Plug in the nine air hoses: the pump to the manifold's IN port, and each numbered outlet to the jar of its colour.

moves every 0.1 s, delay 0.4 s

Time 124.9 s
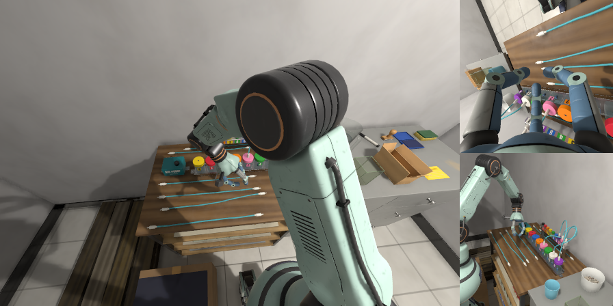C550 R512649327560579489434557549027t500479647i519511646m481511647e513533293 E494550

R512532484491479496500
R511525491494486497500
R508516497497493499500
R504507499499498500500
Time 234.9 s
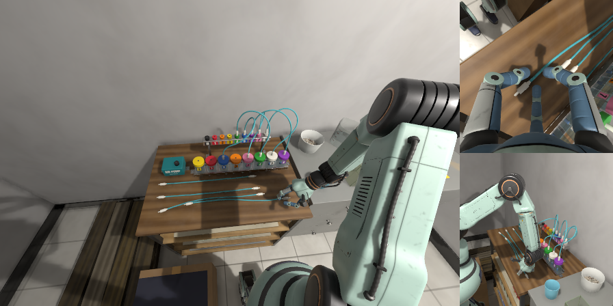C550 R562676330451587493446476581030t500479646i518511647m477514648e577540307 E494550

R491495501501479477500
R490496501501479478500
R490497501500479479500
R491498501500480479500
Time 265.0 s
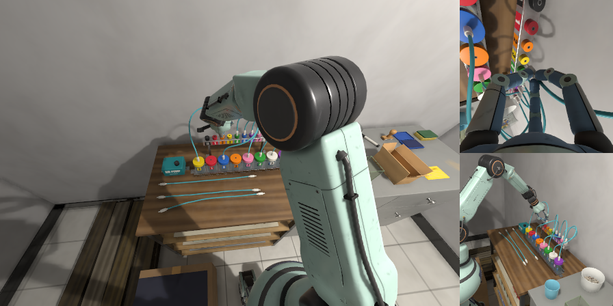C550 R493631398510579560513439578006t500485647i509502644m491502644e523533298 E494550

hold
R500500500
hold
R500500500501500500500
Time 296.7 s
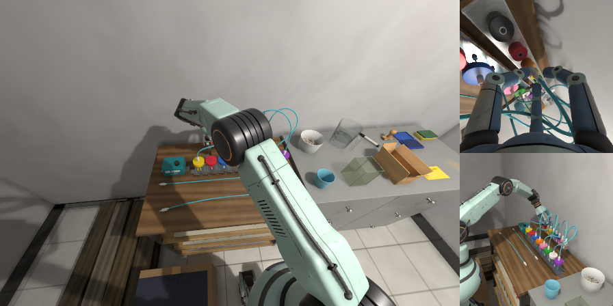C550 R486641403546579541560439551031t500479647i521514647m479514647e505561312 E494550

R494488494500500501500
R491482492499499502500
R490475492496498506500
R491469493493498512500
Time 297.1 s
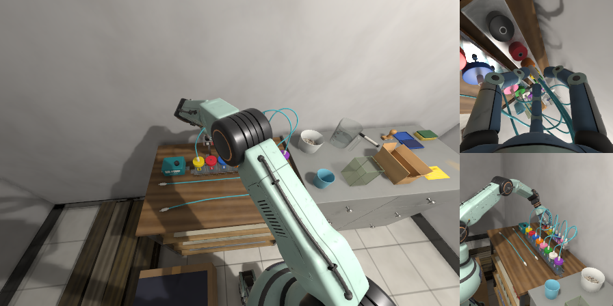C550 R486641403546579541560439551027t500479647i519511647m481511647e505560311 E494550

R493459493491497518500
R496447490488495522500
R498430484485492524500
R501418477483490522500
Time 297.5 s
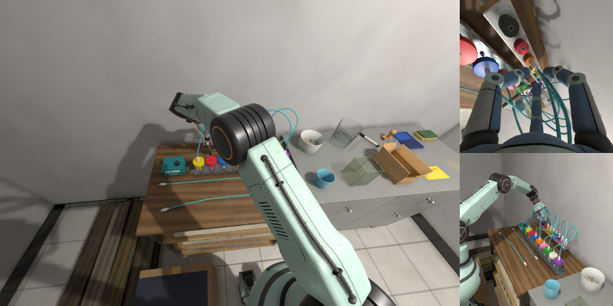C550 R482632399540583539563445554027t500479647i518511647m482511647e507553308 E494550

R504512494501502497500m500499500
hold
hold
hold
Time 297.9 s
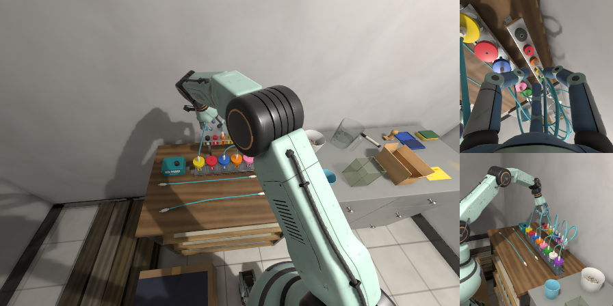C550 R479608394508596528569474567027t500479647i518511647m482511647e518539302 E494550

hold
hold
hold
hold
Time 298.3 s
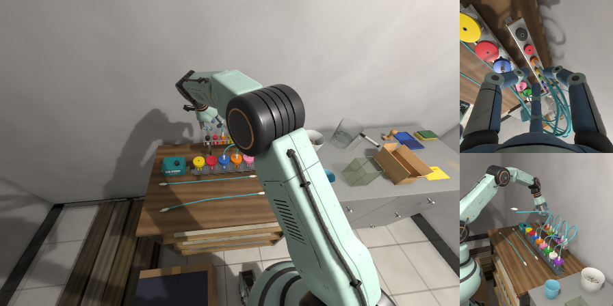C550 R480624396520592533570462561027t500479647i518511647m482510647e514544304 E494550

hold
hold
hold
hold
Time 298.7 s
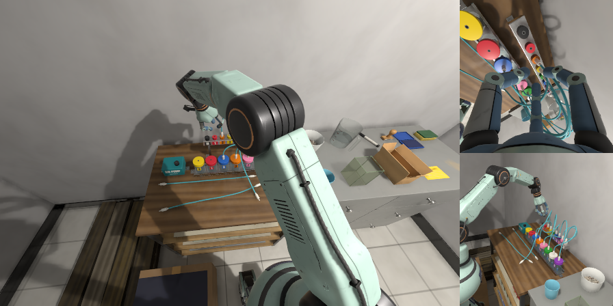C550 R480624396520592533570463562027t500479647i518511647m482510647e513545305 E494550

hold
hold
hold
hold
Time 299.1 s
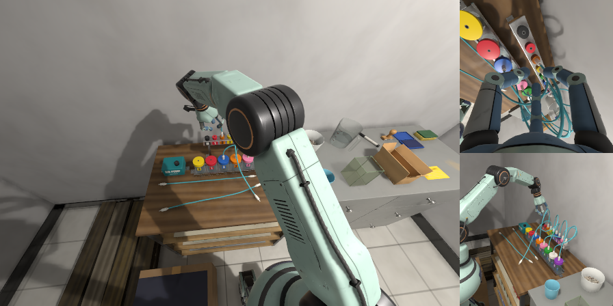C550 R480624396520592533570463562027t500479647i518511647m482510647e513545305 E494550

hold
hold
hold
hold
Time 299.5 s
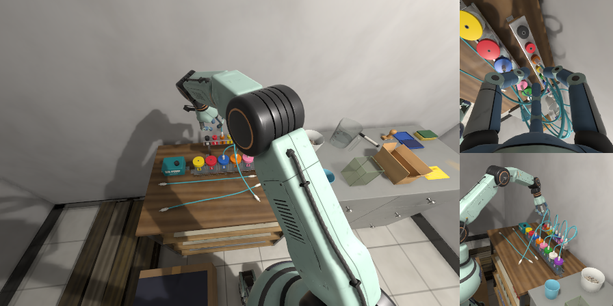C550 R479624396520592533570463562027t500479647i518511647m482510647e513545305 E494550

hold
hold
hold
hold
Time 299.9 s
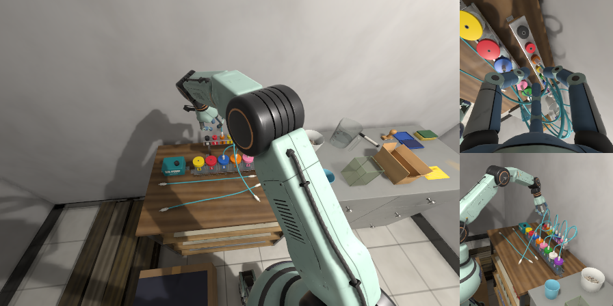C550 R479624396520592533570463562027t500479647i518511647m482510647e513545305 E494550

hold
R496493499
R491486496499501502500
R484482489496502506500
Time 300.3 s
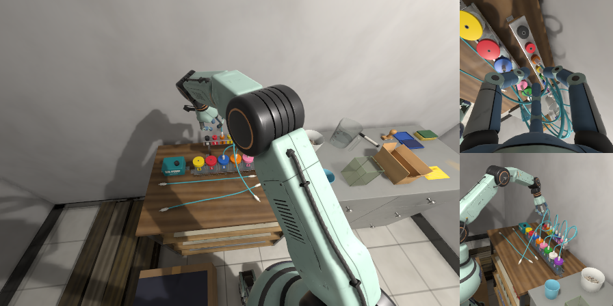C550 R479624396520592533570463562027t500479647i518511647m482510647e513545305 E494550

R479482480493504510500
R475493468490506515500
R473508458487507519500
R474520452486507520500
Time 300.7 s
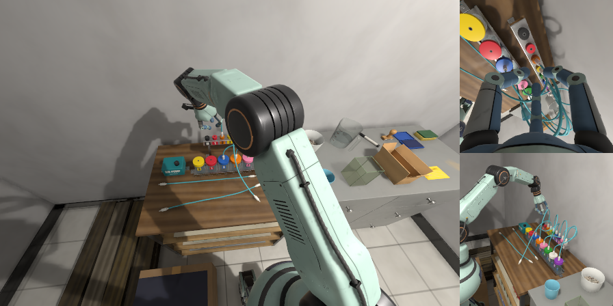C550 R477620395518593531571466561027t500479647i518511647m482510647e513544304 E494550

R476528449486507519500
R477533449487507518500
R478536450488506518500
R479539450488506518500
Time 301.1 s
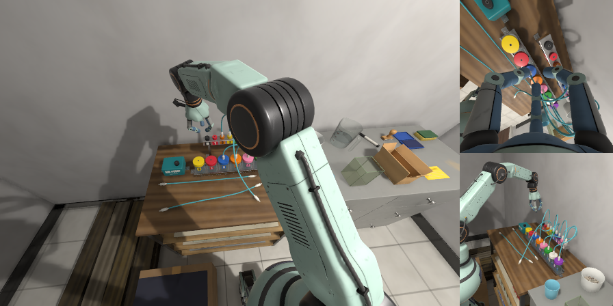C550 R465620379497599515581493558027t500479647i518511647m482510647e515537299 E494550

R480540452488506517500
R480540455488506516500
R480540457489506516500
R480540460490505515500
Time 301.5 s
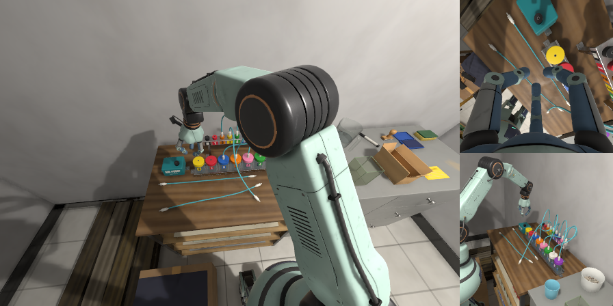C550 R454635356471596498584526548027t500479647i518511647m482510647e517533295 E494550

R482539465490505514500
R482540471491505513500
R482538476492505512500
R483533482494504509500
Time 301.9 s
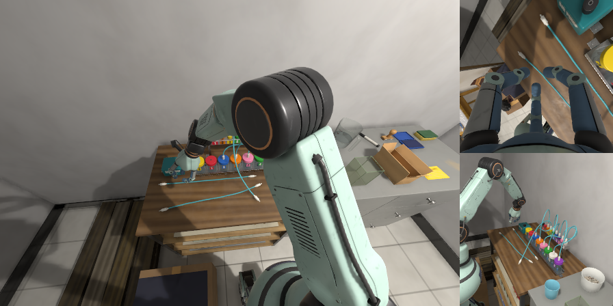C550 R444651336449585487578552534027t500479647i518511647m482510647e514537298 E494550

R488525489497502506500
R494514495
hold
hold
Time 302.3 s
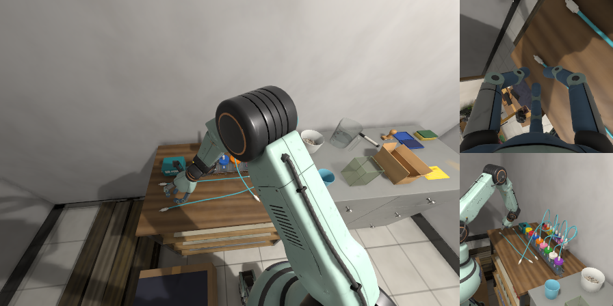C550 R435669323433571480569570520027t500479647i518511647m482510647e507548304 E494550

hold
R494507499499499501500t500501500i499499500m501500500
R488514498499498501500t500506497i492495496m508496496
R485521498500498501500t500501500i499499500m501500500
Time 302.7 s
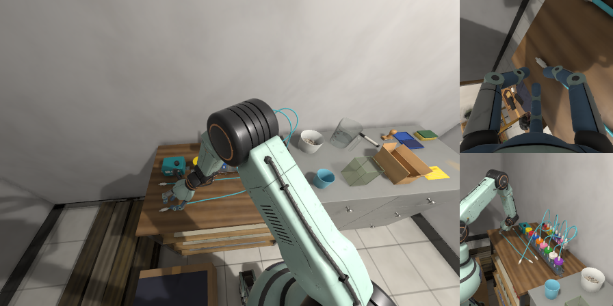C550 R433672322431570480567572519027t500479647i518511647m482510647e505552305 E494550

R484524498500499501500t500508497i490494495m510494495
R488521498500499501500t500513494i484490490m516491490
R493517499t500498502i503502502m497502502
R496511500t500492504
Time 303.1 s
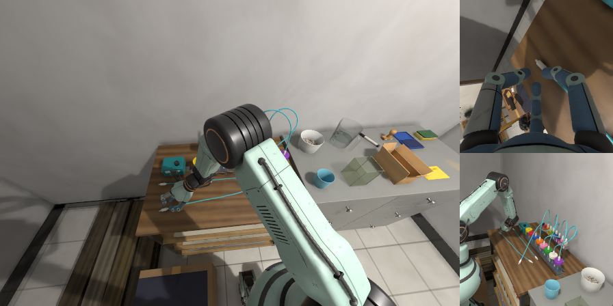C550 R428679321430568478565573520019t500482645i515508645m485508645e501557307 E494550

R498507499
R499504499t500497501
hold
Ri504504502m496504502
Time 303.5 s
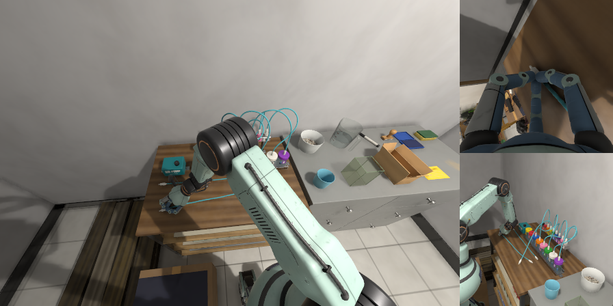C550 R425685321430568477565573520014t500484646i512507645m488507645e497565308 E494550

Ri505505502
Rt500506500i491496499m510496499
Ri480490489m520490489
Rm518491489
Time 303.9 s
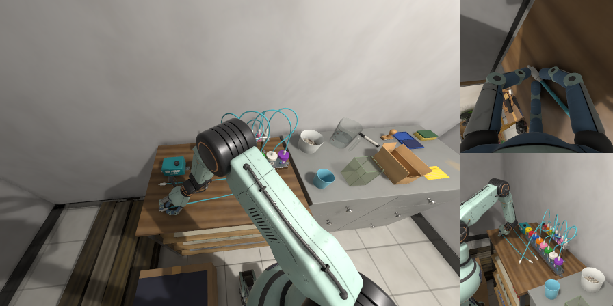C550 R425686321430568478565574520017t500481647i514506645m486507645e497565308 E494550

Ri486495491m514495491
Rt500502499i487499493m513499493
Rt500504498
Rt500505497
hold
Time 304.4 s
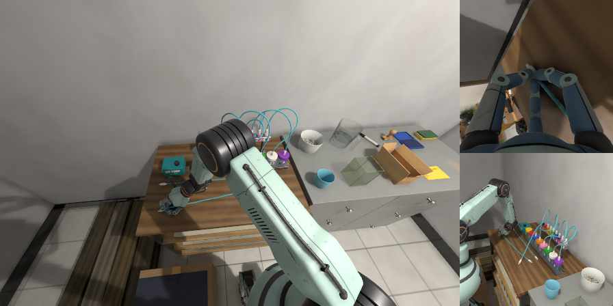C550 R425686320430568477565573520006t500485647i509501643m491501643e497566308 E494550

hold
hold
R497498499
R492496498
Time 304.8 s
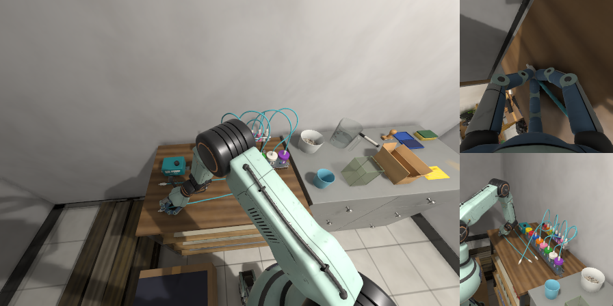C550 R425686320430568477565573520006t500487646i509502644m491502644e497566308 E494550

R486495496
R482496494
R478498492
R476499492
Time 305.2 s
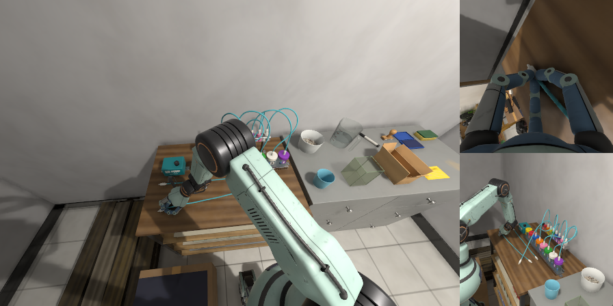C550 R422685320430568477565573520005t500488645i509502644m491502644e496565308 E494550

R477501493
R479502494
R484503495
R489503497
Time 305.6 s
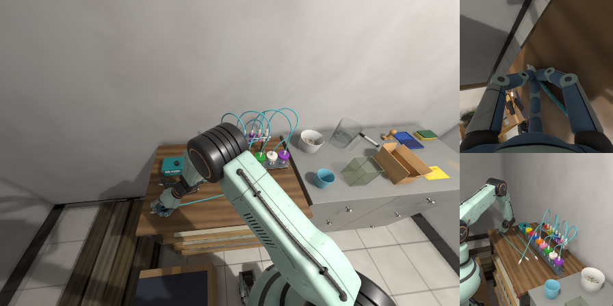C550 R413685317430568477565573520005t500488645i509502644m491502644e492566304 E494550

R495502498
hold
R500500500
hold
